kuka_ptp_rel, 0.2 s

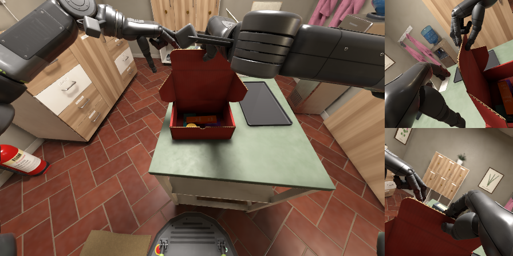R joints 120 35 -85 119 39 -78 90, 564 -36 286, 59 22 -78, 80 1 60, 0, tips 15 39 125, 24 55 127, 6 53 125, -10 40 66, -21 39 60. L joints 109 40 -77 75 128 -57 -38, 609 89 251, 13 -41 -90, -31 85 -43, 91, tips 15 6 125, 24 -100 126, 6 -99 126, -10 -41 66, -21 -39 60. Torso joints 170. Base. Head 0 41. Camera 167 1 443, 62 0 -78, 1 -100 0

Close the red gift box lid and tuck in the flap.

R: PTP_REL {A1 -3.73, A2 2.13, A3 -2.83, A4 6.31, A5 -12.92, A6 -0.21, A7 6.20}
R: GRIP(0.0)
R: SET_thumb({thumb_x 1.1, thumb_y 11.3, thumb_z -5.0})
R: SET_index({index_x -1.6, index_y -6.2, index_z -3.4})
R: SET_middle({middle_x -0.9, middle_y -6.6, middle_z -3.3})
R: SET_ring({ring_x 0.0, ring_y -0.1, ring_z -3.3})
R: SET_little({little_x 0.2, little_y 0.0, little_z -2.4})
L: PTP_REL {A1 -1.21, A2 -2.37, A3 1.27, A4 -4.66, A5 2.76, A6 -5.31, A7 -9.54}
L: GRIP(90.4)
SET_torso({t1 2.2})
